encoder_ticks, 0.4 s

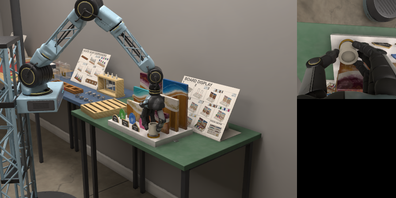R joints 30 40 17 105 -16 39 -129, 681 -190 91, -1 2 -100, -57 82 2, 50, tips 0 -32 177, 30 25 179, 0 41 180, -30 24 179. Torso joints 528. Base. Camera 459 -2060 812, 10 95 -29, 99 -10 0
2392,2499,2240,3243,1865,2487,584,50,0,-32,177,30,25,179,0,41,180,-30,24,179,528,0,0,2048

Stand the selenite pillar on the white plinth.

2392,2507,2240,3242,1864,2481,584,35,0,-13,171,30,18,177,0,26,177,-30,18,177,528,0,0,2048
